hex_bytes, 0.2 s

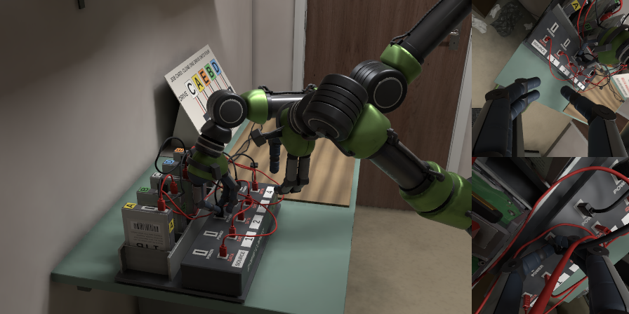R -52 595 990, 14 99 9, 83 -17 53, 2, tips 0 0 142, 12 14 144, -12 24 147. L 74 433 836, -19 93 33, -31 -37 87, 31, tips 0 25 146, 12 -23 146, -12 -24 147. Base. Camera 690, -1 43 90, 100 2 0

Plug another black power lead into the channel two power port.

7D981F8318D68EB82BFFF800800800800800800800800800800800800800800800BF9800800800800800800800800800800800800
